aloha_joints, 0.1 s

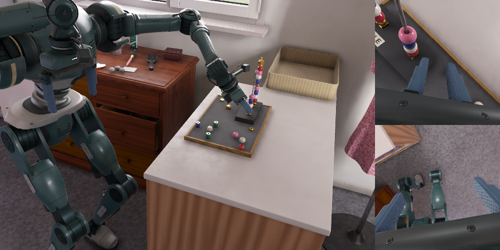R joints 130 52 -102 115 -60 98 -117, 363 -205 302, 0 0 -100, 0 -100 0, 110. L joints 94 56 -110 95 -132 74 -82, 569 406 91, 45 46 -76, 72 -69 1, 29. Torso joints 357. Base. Camera 991 -664 685, -46 72 -52, 82 56 5
[1.639, 0.976, -1.924, 1.666, -2.296, 1.285, -1.434, 0.27, 2.263, 0.903, -1.780, 2.011, -1.044, 1.702, -2.044, 1.00, 0.357, 0.000, 0.000, 0.000]

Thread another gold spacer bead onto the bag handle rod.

[1.579, 0.869, -1.922, 1.542, -2.302, 1.242, -1.410, 0.27, 2.264, 0.904, -1.780, 2.012, -1.043, 1.702, -2.043, 1.00, 0.357, 0.000, 0.000, 0.000]
